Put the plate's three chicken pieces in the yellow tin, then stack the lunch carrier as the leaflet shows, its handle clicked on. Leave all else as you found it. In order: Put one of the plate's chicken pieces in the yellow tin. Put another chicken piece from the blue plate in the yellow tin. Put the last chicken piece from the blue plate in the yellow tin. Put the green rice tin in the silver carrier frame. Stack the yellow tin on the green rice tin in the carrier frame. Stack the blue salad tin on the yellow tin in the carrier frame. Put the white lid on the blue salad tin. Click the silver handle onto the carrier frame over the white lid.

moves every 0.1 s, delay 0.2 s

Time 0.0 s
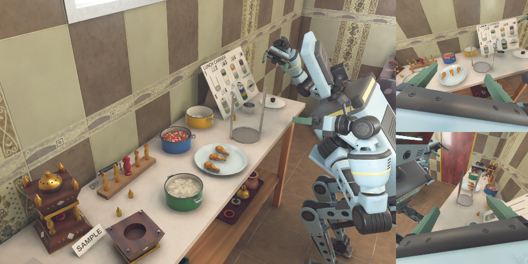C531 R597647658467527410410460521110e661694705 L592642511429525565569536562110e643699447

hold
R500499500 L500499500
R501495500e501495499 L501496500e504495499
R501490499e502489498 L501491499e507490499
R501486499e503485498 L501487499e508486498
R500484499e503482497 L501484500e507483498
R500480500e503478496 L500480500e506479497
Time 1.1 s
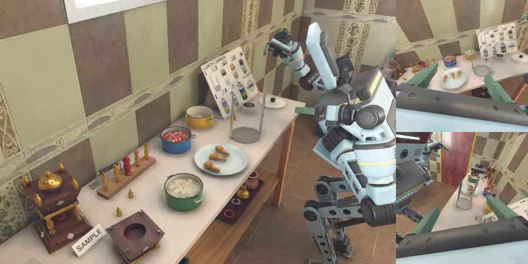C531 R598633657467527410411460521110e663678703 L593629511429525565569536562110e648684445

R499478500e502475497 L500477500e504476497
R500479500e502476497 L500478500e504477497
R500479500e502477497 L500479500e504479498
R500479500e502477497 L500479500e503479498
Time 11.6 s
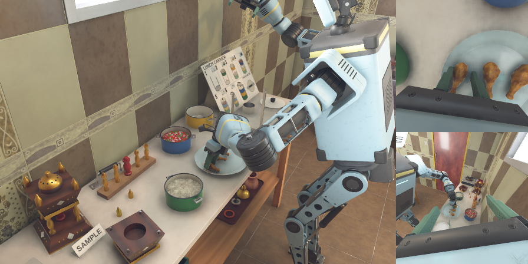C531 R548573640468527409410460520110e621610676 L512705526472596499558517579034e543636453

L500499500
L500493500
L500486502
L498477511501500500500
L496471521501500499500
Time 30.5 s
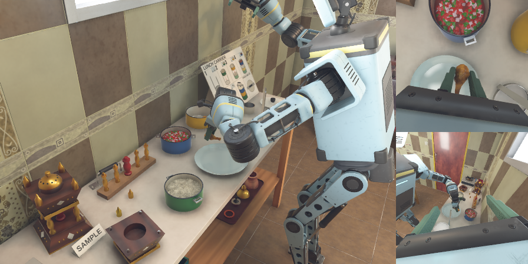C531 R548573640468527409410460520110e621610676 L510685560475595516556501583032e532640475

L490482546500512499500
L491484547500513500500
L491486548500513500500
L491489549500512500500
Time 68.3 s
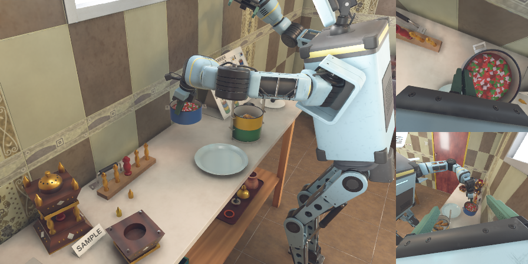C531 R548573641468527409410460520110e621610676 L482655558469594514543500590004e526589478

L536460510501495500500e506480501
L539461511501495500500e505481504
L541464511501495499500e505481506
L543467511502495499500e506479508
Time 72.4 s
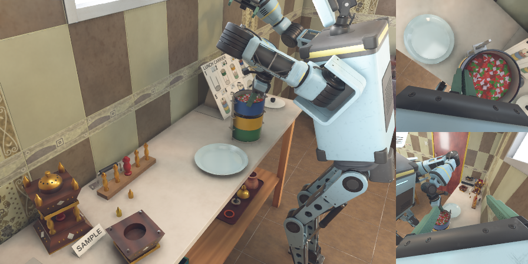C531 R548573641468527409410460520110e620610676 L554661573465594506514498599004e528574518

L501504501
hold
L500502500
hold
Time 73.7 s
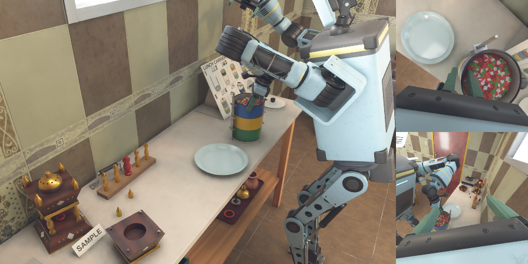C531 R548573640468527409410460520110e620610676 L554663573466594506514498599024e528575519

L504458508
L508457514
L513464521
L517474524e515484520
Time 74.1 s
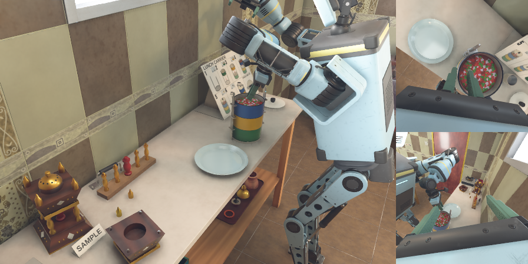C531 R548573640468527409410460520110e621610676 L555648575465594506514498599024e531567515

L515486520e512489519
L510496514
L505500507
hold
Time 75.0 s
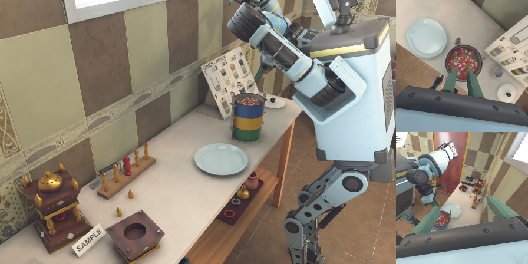C531 R548573640468527409410460520110e621610676 L563636586465594506514499599024e538560524

B498512493
B498517491
B498522488
B497526486
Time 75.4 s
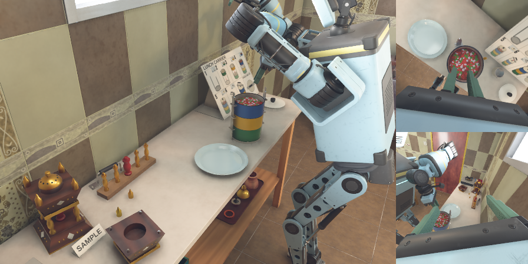C531 R548573638466527410411460521110e621610672 L561636583465594507516499599024e535560522

B497530484
B497533483
B496534481
L499500500 B496535481
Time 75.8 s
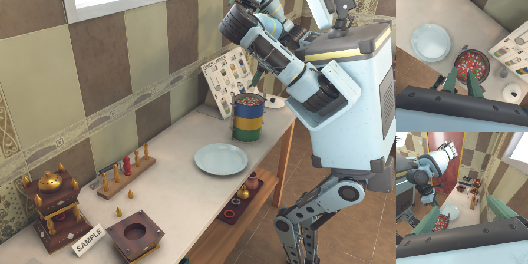C531 R546573632463527411412460525110e621610664 L558636577466594508520499598024e530560517

B496536481
B496536481
B496535481
B497534481
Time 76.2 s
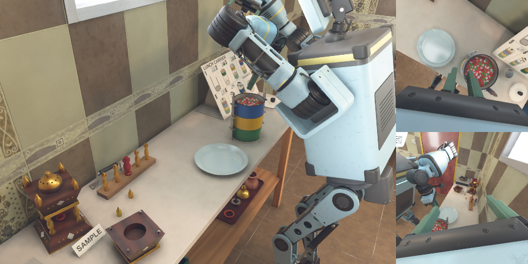C531 R544573622457527414414460531110e620610648 L551636567466594511527499596024e519560508

B497531483
B497528485
B497524487
B498520489
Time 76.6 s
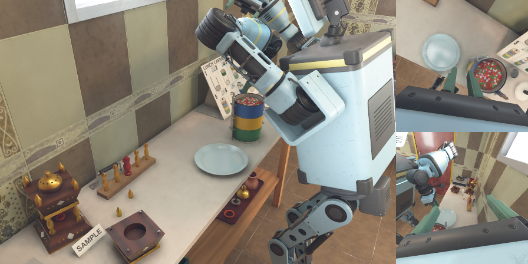C531 R541573615452527416415460535110e619610637 L546636559467594512532499595024e511560502

B498516491
B499511494
B499506497
hold
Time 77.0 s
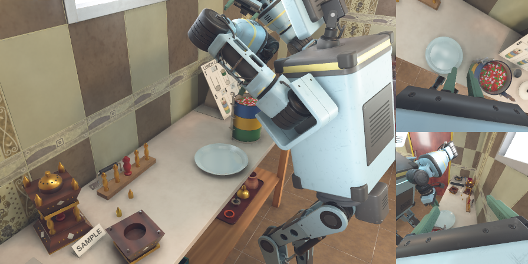C531 R540573611450527418416460538110e618610631 L543636555467594513534499594024e506560500

hold
hold
hold
hold
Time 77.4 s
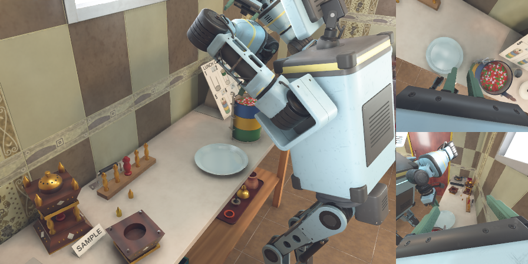C531 R540573611450527418416460538110e618610631 L543636555467594513534499594024e506560499

hold
hold
R504504504500501498460 L493500498500499500500
R508509508501502495460 L484501494501497500500
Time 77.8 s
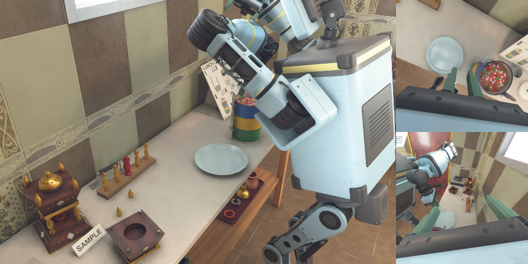C531 R540573611450527418416460538110e618610631 L543636555467594513534499594024e506560499

R514516515501504490460 L471502489502494499500
R520522520502506487460 L461503485503491498500
R524526523502507485473 L454505482504490499500
R526529525502508484500 L451507481504490499500e478515455
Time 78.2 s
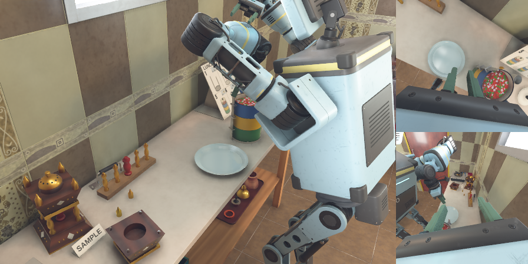C531 R544578616449534421414469542065e622611632 L533637551468594513528496596024e502562493

R527530526502508484500 L450509481504489499500e482515455
R526530525502509484500 L450509481503489499500e485517457
R526531525503510484500 L450510481503489499500e487520458
R526531524503510485500 L450512481504490499500e491521461
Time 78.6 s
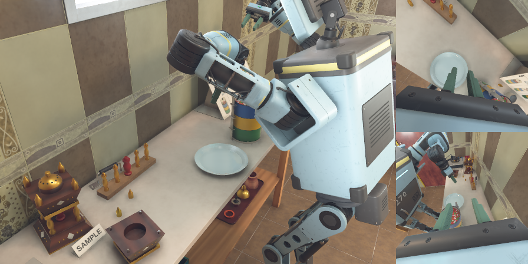C531 R556591627450548428415488552045e634613636 L512640543467594514512490599024e492568474

R526532524502511486500 L451513481504490499500e493522462
R525532524503512486500 L452513481504489499500e496520466
R525533524503512486500 L451515481503489499500e497521470
R525532524503513487500 L451514482503489499500e499518475
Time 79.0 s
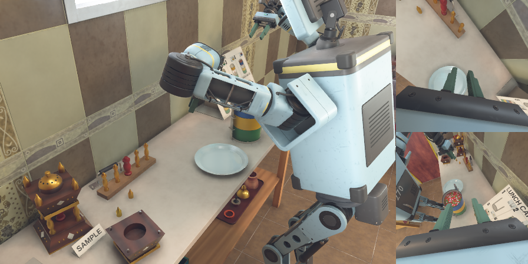C531 R568607640451564441426505567045e649616638 L487646533467594514493483598024e488580452

R524533524503513488500 L451516482504489499500e500517477
R524535523503513488500 L452518482504490499500
R524533522503514489500 L453519483504490499500e499522484
R523536522503515489500 L454521482504489499500
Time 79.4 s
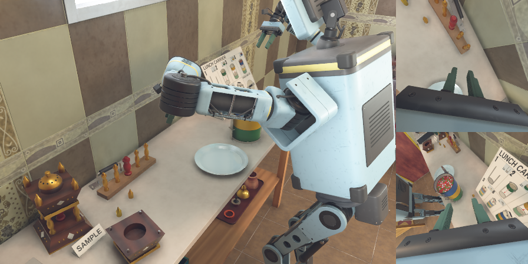C531 R579621650454576454443514581045e660617638 L466653525467593514477478595024e488588442

R522535521503515490500 L457521484503490499500
R523533522504516491500 L461518487503491499500
R522538521504516492500 L473518490502493499500
R521538520504516492500e523501492 L483512494502496500500
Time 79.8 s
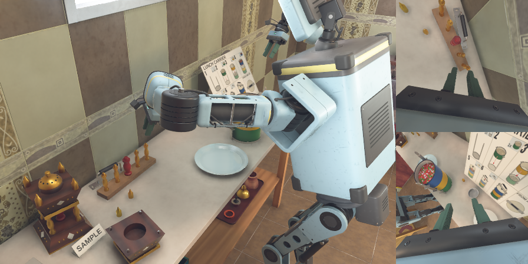C531 R589637660457584469466517593045e671621636 L447663518468594514463474589024e487596438

R520538519504516493500 L493506498
R519538518504517494500
R518542516504517494500
R517539516505517495500
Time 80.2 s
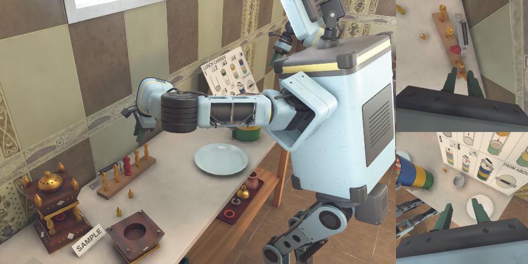C531 R598654669460590484492514599045e680622633 L442666516467593514459473587024e487596439

R516540515505517495500
R515541513505517496500
R512539511505516497500
R510536509505514498500
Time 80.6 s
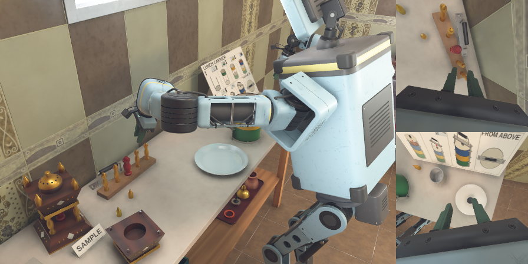C531 R604670675464593499516507598045e686623630 L442666516467593514459473587024e487596438

R506527506504511499500
R504517503502507499500
R502508501
R500502500500501500500
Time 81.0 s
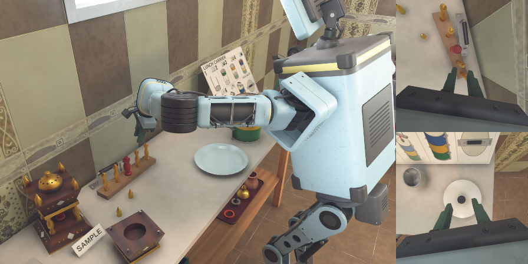C531 R608684678468594512535500594045e689626628 L442666516467593514459473587024e487596438

R500500500
hold
R500501500
R498505500
R496511499
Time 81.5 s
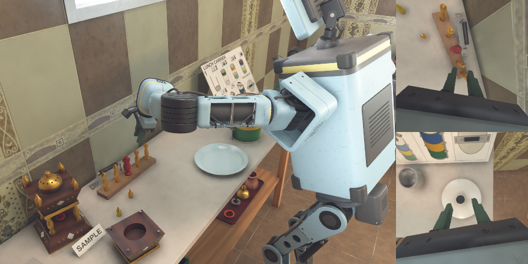C531 R608685678468594512537500593045e689626628 L442666516467593514459473587024e487596438

R493520498 L499500500
R492528498
R494531499 L500500500
R497528499
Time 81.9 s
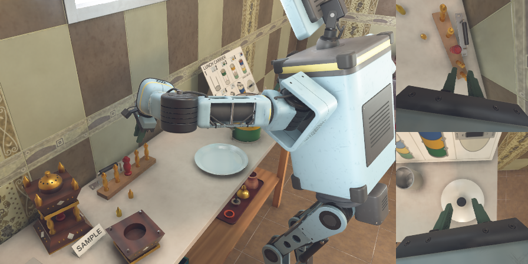C531 R606692678468594512536500593045e687628628 L442666516467593514459473587024e487596439

R499521499
R500513500
R501507500
hold
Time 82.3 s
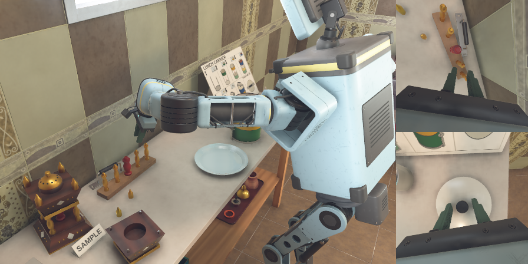C531 R605703678468594512536500593045e684634628 L442666516467593514459473587024e487596438

R500500500
hold
R500499500500500500476
hold
hold
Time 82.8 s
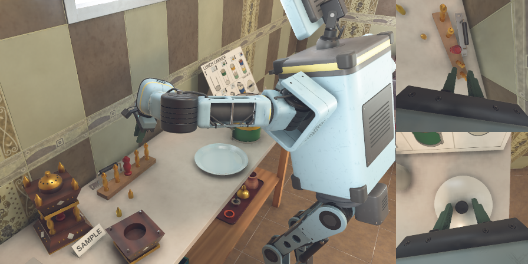C531 R605704677468594512536500593040e684634628 L442666516467593514459473587024e487596438

hold
R500499500
R499493500500500500493
R498484499500500500504
R495472492
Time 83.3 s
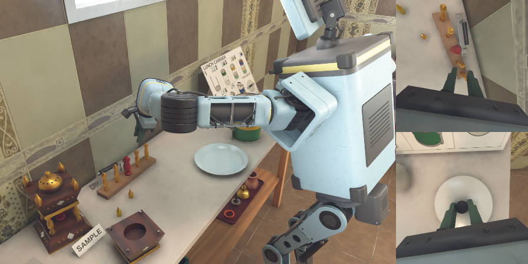C531 R605704677468594512536500593027e684634628 L442666516467593514459473587024e487596438

R492463484
R488457479
R486455474500499500500
R484455472
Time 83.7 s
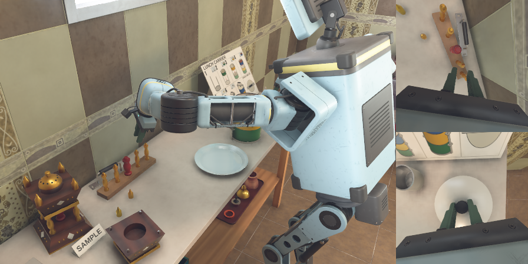C531 R602691673468594513537500593027e687629628 L442666516467593514459473587024e487596438

R483456471
R483458470e493490505
R482458469
R481460468
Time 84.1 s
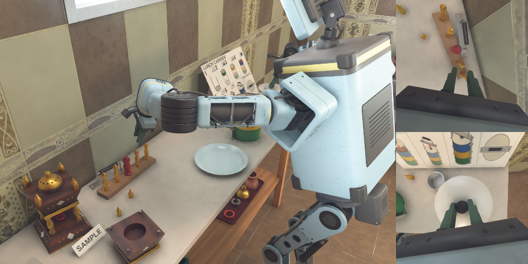C531 R595671660468594513536500593027e686624630 L442666516467593514459473587024e487596439

R480463466499499500500
R479464464
R479467463
R477470461500499500500
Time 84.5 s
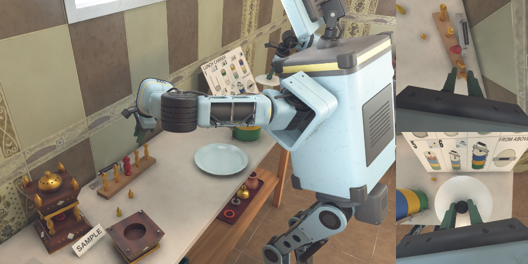C531 R587654645468594512535500594027e677623633 L442666516467593514459473587024e487596439

R476473460
R475478458
R474483455e459490506
R475491456e463486505
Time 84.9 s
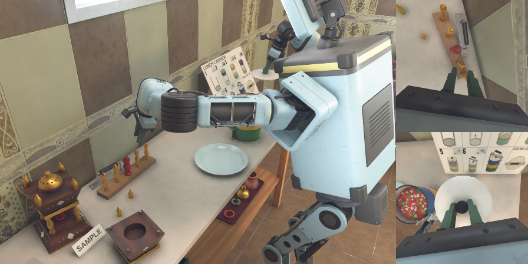C531 R578641628468594512535499594027e661622637 L442666516467593514459473587024e487596439

R478497460499499500500e467487502
R484501470e476489501
R489501482e486492500
R495502491
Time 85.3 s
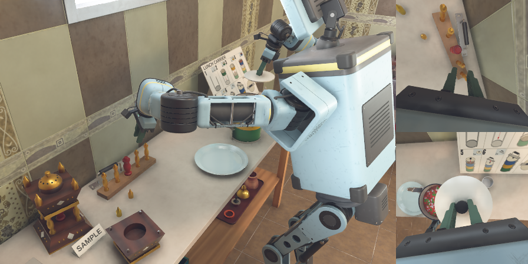C531 R568638609468594512534500594027e646616638 L442666516467593514459473587024e487596438

R499499498500500501500
hold
R500500500
R499500499
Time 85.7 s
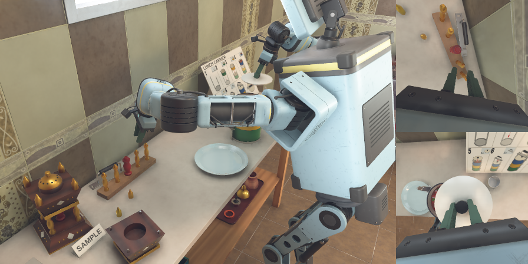C531 R566638606468594511534500594027e644616637 L442666516467593514459473587024e487596439

R496500494
R493499487
R487499477e475494497
R481501470e469487496
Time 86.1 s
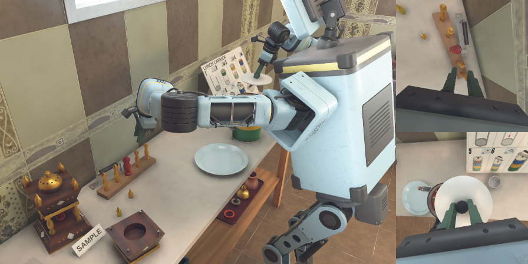C531 R565639604468594511534500594027e641616637 L442666516467593514459473587024e487596439

R482508472e471492494
R486516478500500500500e479503494
R493525489
R499530497
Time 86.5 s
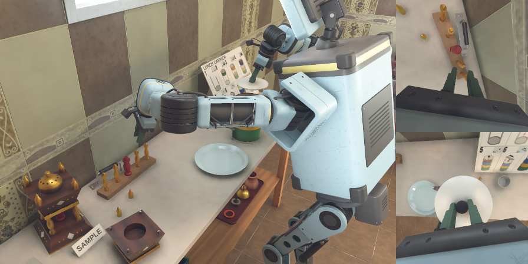C531 R557641593468594512534500594027e629614635 L442666516467593514459473587024e487596438

R501527500
R500520500
R500515500
R500511500
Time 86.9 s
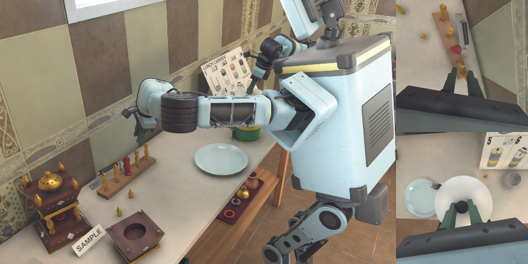C531 R556653591468594512534500594027e630621634 L442666516467593514459473587024e487596439

R501505500
hold
hold
hold
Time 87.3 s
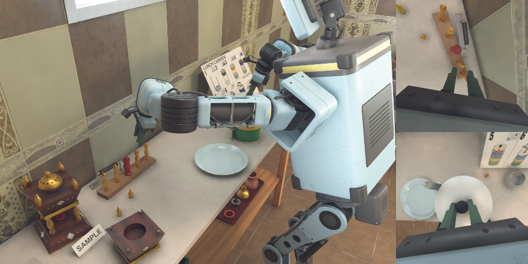C531 R556657591468594512534500594027e631622634 L442666516467593514459473587024e487596438

R500502500500500499515 L500500500500499500508
hold
hold
hold
R500497500 L497499500500499500500
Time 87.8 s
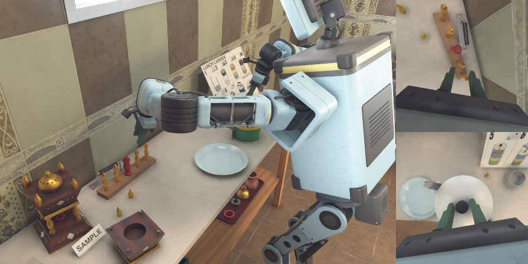C531 R557657591468594512534500594042e631622634 L442666516467593514459473587032e487596439

R500489500 L491499498499497500500
R502478503 L482499494497494500500
R505468508501501500500 L471500491496489500500
R513466517502502499500 L464502488495486500500
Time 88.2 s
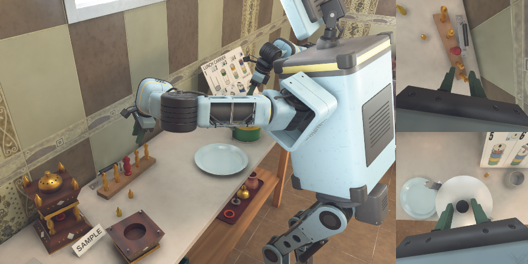C531 R557655591469594512534500594042e630621634 L441666516467593512457473586032e487596439

R522469529503503498500 L460506485495485500500
R529476538503503498500 L461510485495485501500
R531482542503503498500 L466515486494485502500
R532488545504504498500e545490504 L474516488495487502500
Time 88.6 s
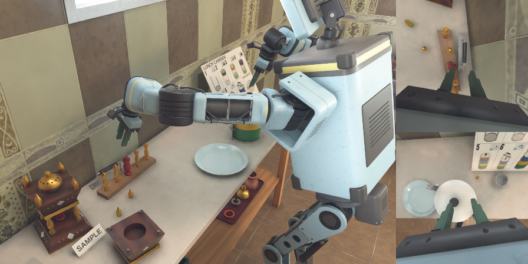C531 R564640601471594516537496593042e640612637 L423668510466594498438480576032e484597451

R532495545504504498500 L483513492497492502500
R531500543504504498500 L491508495499496502500
R530504540504504498500
R525506533503503498500
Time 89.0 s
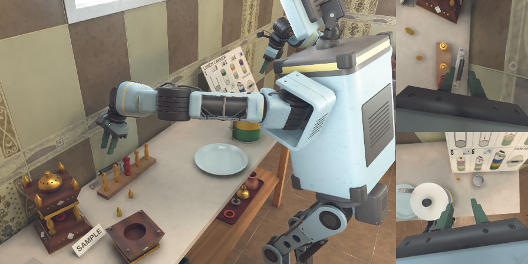C531 R576635618474594522541491591042e656610639 L414674505466593487428483567032e483600458

R517506523502502499500 L500500500
R509504513
hold
hold
